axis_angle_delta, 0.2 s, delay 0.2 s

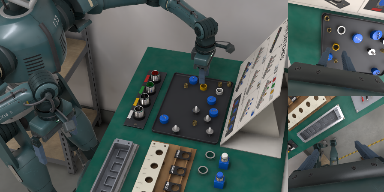R 379 -243 240, 0 0 -100, 0 -100 0, 110. L 479 379 63, 1 0 -100, 21 -98 0, 36. Base. Camera 1076 -783 1195, -44 58 -68, 82 57 -4

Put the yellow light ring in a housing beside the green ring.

right position: 0.0 0.0 0.0
left position: 0.1 0.0 -0.7; rotation: 0.70 -0.64 0.31 0.2
